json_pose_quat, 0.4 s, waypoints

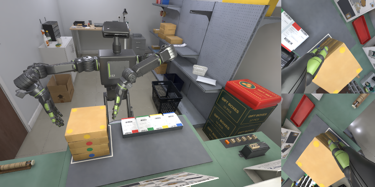R 470 -309 1106, 8 95 -29, 21 -30 -93, 28, tips 55 104 74, 26 143 96, 4 151 106, -18 145 97, -40 123 85. L 463 -129 1104, 6 -95 -30, -21 -31 93, 29, tips 55 -104 74, 27 -143 97, 4 -153 102, -18 -145 98, -40 -123 85. Base. Camera 1087 -100 1612, -79 23 -57, 24 97 6
{"right": {"position": [0.470, -0.309, 1.106], "rotation": [0.590, -0.800, -0.060, -0.093], "gripper": 0.028, "thumb": [0.055, 0.104, 0.074], "index": [0.026, 0.143, 0.096], "middle": [0.004, 0.151, 0.106], "ring": [-0.018, 0.145, 0.097], "little": [-0.040, 0.123, 0.085]}, "left": {"position": [0.463, -0.129, 1.104], "rotation": [0.586, 0.803, -0.065, 0.087], "gripper": 0.029, "thumb": [0.055, -0.104, 0.074], "index": [0.027, -0.143, 0.097], "middle": [0.004, -0.153, 0.102], "ring": [-0.018, -0.145, 0.098], "little": [-0.040, -0.123, 0.085]}, "base": [0.000, 0.000, 0.000]}

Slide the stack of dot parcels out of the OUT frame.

{"right": {"position": [0.468, -0.299, 0.960], "rotation": [0.587, -0.802, -0.061, -0.093], "gripper": 0.029, "index": [0.026, 0.143, 0.097], "middle": [0.004, 0.154, 0.101], "ring": [-0.018, 0.144, 0.098], "little": [-0.040, 0.122, 0.086]}, "left": {"position": [0.465, -0.141, 0.959], "index": [0.026, -0.143, 0.097], "middle": [0.004, -0.153, 0.103]}}
